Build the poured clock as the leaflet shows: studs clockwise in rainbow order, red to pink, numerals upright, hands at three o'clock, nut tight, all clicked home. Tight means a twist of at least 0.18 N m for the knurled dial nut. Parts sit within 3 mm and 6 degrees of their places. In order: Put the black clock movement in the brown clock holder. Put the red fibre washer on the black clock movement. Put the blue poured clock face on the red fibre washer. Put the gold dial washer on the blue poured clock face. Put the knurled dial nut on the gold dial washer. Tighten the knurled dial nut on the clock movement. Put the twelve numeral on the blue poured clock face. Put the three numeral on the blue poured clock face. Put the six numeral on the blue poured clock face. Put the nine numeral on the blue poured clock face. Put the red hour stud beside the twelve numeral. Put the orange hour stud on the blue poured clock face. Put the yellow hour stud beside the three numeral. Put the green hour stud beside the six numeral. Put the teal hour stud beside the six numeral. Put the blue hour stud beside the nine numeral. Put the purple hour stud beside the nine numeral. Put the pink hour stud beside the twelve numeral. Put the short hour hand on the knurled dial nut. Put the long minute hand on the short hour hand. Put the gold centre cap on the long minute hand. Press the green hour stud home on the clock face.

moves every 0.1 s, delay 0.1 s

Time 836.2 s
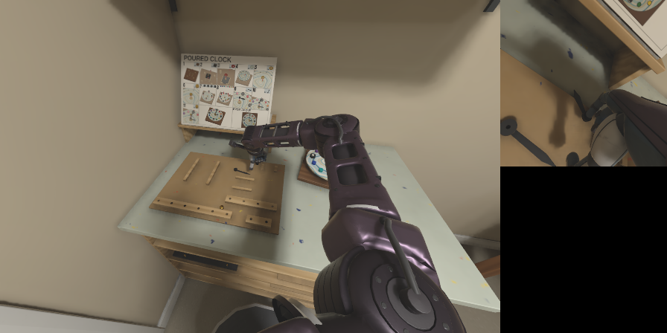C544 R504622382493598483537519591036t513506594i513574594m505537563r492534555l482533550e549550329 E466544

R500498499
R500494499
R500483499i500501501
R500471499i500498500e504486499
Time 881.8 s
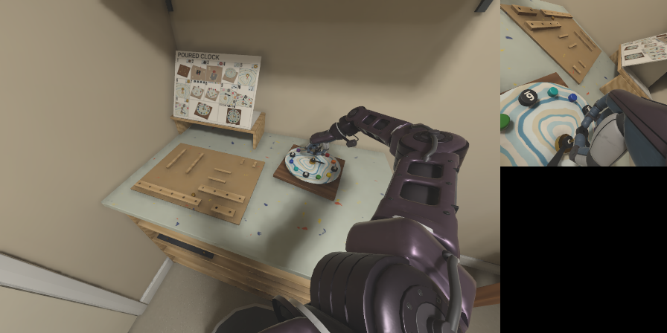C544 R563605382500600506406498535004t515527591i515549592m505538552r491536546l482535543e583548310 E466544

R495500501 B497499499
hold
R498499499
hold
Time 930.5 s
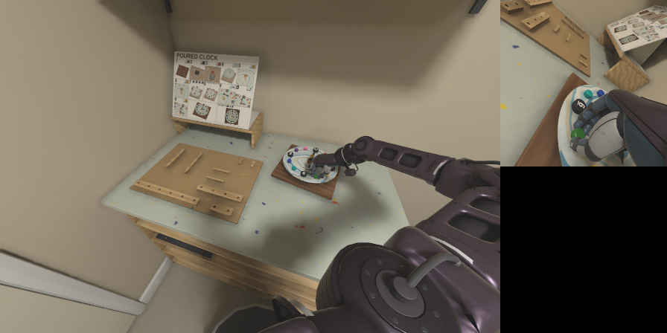C544 R564614360497600502422496563010t513527604i519549605m505550605r492536547l481535543e600550286 E466544

hold
R499501500
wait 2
Rt501513496i499493498m500494498
R499501499t500504499i500498499m500498499
Rt500499500i500501500m500501500
Rt500497500i500503500m500503500
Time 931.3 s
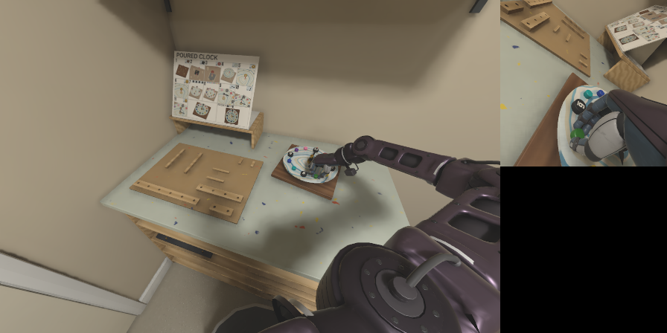C544 R564614360496600502422496563011t513527604i520550605m505550605r492536547l481535543e600550286 E466544

Rt500495500i500505500m500505500
Rt500493500i500509500m500508500r500498504l501498502
Rt500492500i500507500r500499503l500499502
Rt500492501i500504500m500503500r500498506l500499504
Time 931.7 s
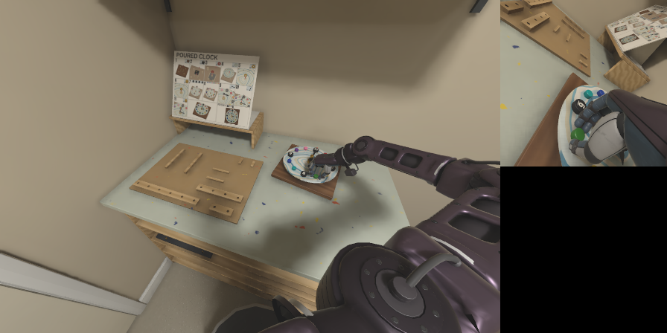C544 R564614360496600502422496563021t513523604i520556605m505556605r492535548l482534544e600550285 E466544

R499499500t500488501i500505500m500505500l500499502
R499494500t500482500i500509500m500510500r500499502l501498503
R499486500t500482499i500509500r500500502l501499503
R500473499t500494500
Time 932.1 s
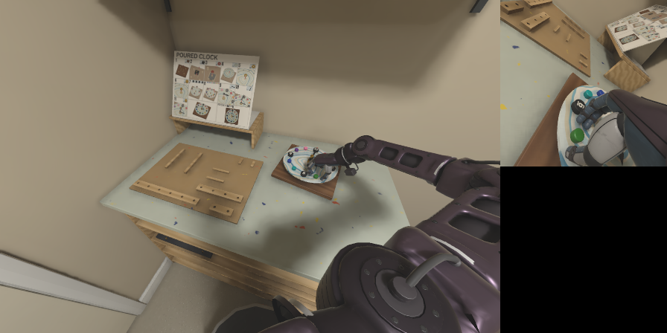C544 R563613360497600502422496563043t513509604i520564605m505564605r492534553l482533547e600550285 E466544

R500462499t500503500
R502454500t500507501r500500502l500500501
R504451501
R510450500
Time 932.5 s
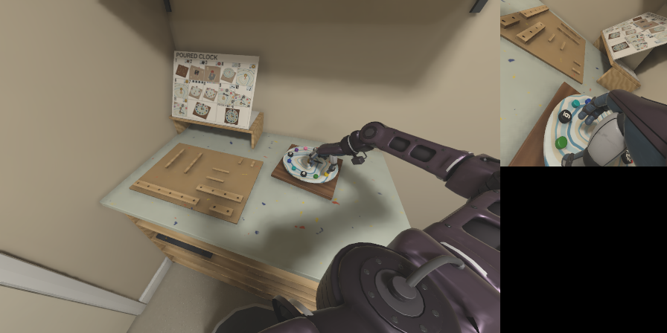C544 R564598360497600502422496563047t513509604i520568605m505569605r492534555l482533550e601548282 E466544

R516452500
R527461500
R537473500
R544487500e499493501
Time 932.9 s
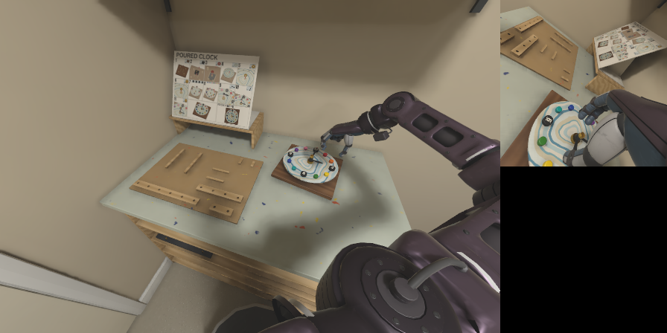C544 R573580360496600502422496563045t513510605i520568605m505569605r492534555l482533550e602547281 E466544

R544498500e499488501
R534508500e499490503
R522511500e499495502
R510509500
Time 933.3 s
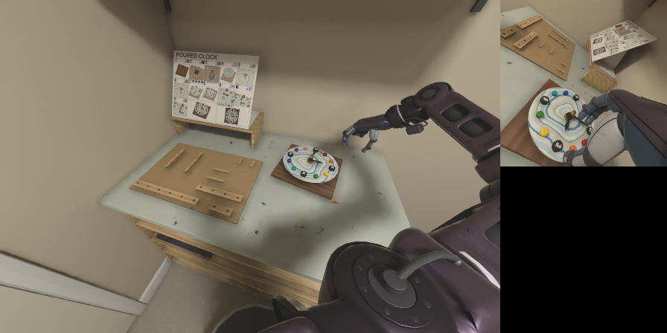C544 R588581360496600502422495562045t513510605i520568605m505569605r492534555l482533550e601544282 E466544

R503504500
hold
hold
hold
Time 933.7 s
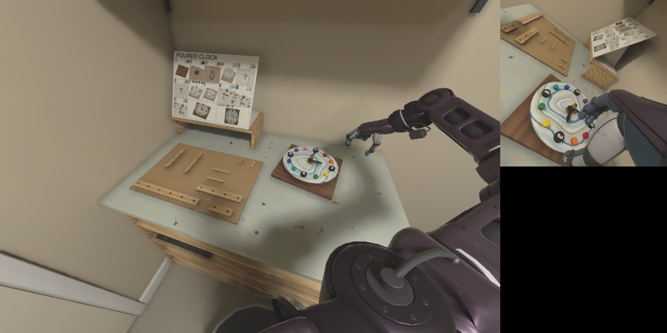C544 R590582360496600502422496563045t513510605i520568605m505569605r492534555l482533550e601544282 E466544

hold
hold
hold
hold
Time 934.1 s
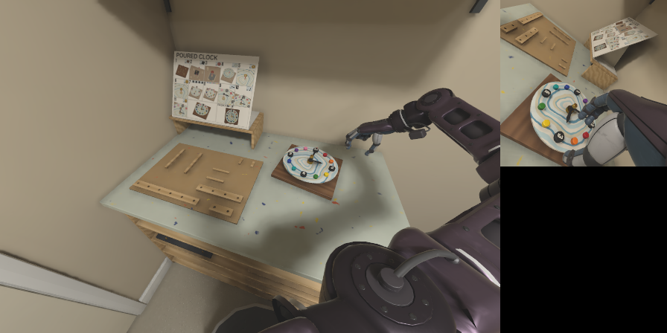C544 R590582360497600502422496563045t513510605i520568605m505569605r492534555l482533550e601544282 E466544

hold
hold
hold
hold
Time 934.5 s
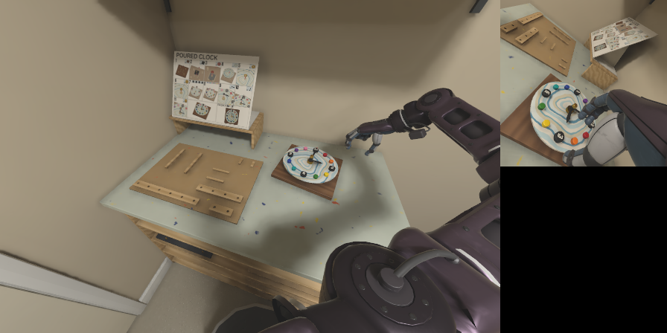C544 R590582360497600502422496563045t513510605i520568605m505569605r492534555l482533550e601544282 E466544

done
